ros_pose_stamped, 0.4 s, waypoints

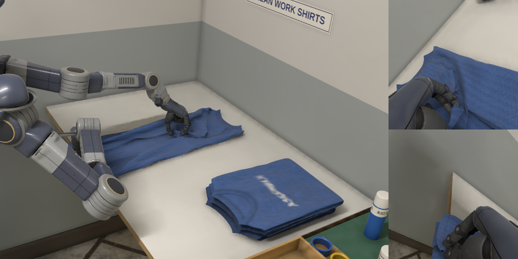R 339 68 821, 5 24 -97, 19 95 24, 0, tips 14 40 125, 24 49 125, 6 50 125, -10 43 56, -22 42 51. L 722 36 824, 0 0 -100, -93 36 0, 32, tips 15 -23 124, 24 -70 126, 6 -70 126, -10 -40 66, -21 -39 59. Base. Camera -120 -1306 1692, 50 73 -47, 84 -54 7
right_pose: {position: {x: 0.3387, y: 0.0680, z: 0.8210}, orientation: {x: 0.096, y: 0.988, z: 0.120, w: 0.013}}
right_gripper: {position: 0.0000}
right_thumb: {thumb_x: 0.0135, thumb_y: 0.0396, thumb_z: 0.1247}
right_index: {index_x: 0.0238, index_y: 0.0493, index_z: 0.1254}
right_middle: {middle_x: 0.0057, middle_y: 0.0504, middle_z: 0.1250}
right_ring: {ring_x: -0.0101, ring_y: 0.0425, ring_z: 0.0561}
right_little: {little_x: -0.0219, little_y: 0.0420, little_z: 0.0511}
left_pose: {position: {x: 0.7222, y: 0.0360, z: 0.8241}, orientation: {x: 0.565, y: -0.825, z: 0.001, w: 0.002}}
left_gripper: {position: 0.0317}
left_thumb: {thumb_x: 0.0153, thumb_y: -0.0234, thumb_z: 0.1243}
left_index: {index_x: 0.0238, index_y: -0.0703, index_z: 0.1257}
left_middle: {middle_x: 0.0065, middle_y: -0.0700, middle_z: 0.1256}
left_ring: {ring_x: -0.0099, ring_y: -0.0404, ring_z: 0.0660}
left_little: {little_x: -0.0214, little_y: -0.0395, little_z: 0.0592}
base: {forward: 0.0000, left: 0.0000, turn_left: 0.000}

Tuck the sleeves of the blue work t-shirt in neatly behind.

right_pose: {position: {x: 0.3386, y: 0.0680, z: 0.8210}, orientation: {x: 0.096, y: 0.988, z: 0.120, w: 0.013}}
right_gripper: {position: 0.0002}
right_thumb: {thumb_x: 0.0206, thumb_y: 0.0793, thumb_z: 0.1022}
right_index: {index_x: 0.0177, index_y: 0.0293, index_z: 0.1156}
right_middle: {middle_x: 0.0045, middle_y: 0.0328, middle_z: 0.1137}
right_ring: {ring_x: -0.0106, ring_y: 0.0420, ring_z: 0.0567}
right_little: {little_x: -0.0213, little_y: 0.0413, little_z: 0.0513}
left_pose: {position: {x: 0.7114, y: 0.0405, z: 0.8259}, orientation: {x: 0.564, y: -0.825, z: 0.001, w: 0.002}}
left_gripper: {position: 0.0316}
left_thumb: {thumb_x: 0.0153, thumb_y: -0.0235, thumb_z: 0.1243}
left_index: {index_x: 0.0238, index_y: -0.0702, index_z: 0.1257}
left_middle: {middle_x: 0.0065, middle_y: -0.0708, middle_z: 0.1254}
left_ring: {ring_x: -0.0100, ring_y: -0.0403, ring_z: 0.0655}
left_little: {little_x: -0.0213, little_y: -0.0395, little_z: 0.0597}
